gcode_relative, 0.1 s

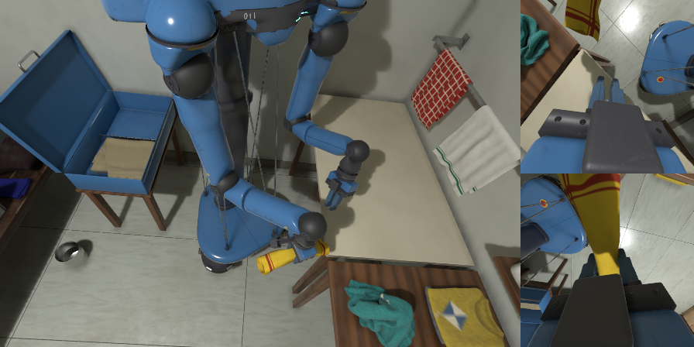R 465 -80 377, 0 0 -100, 98 -21 0, 38. L 399 133 409, 24 -34 -91, -97 1 -26, 14. Base. Camera 589 -400 1215, -44 39 -81, 55 83 10

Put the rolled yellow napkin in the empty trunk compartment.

T1 G91 G1 X0.0 Y0.0 Z0.0 A0.0 B0.0 C0.0 S33.9
M100 (base) -1.3 -0.8 -0.7
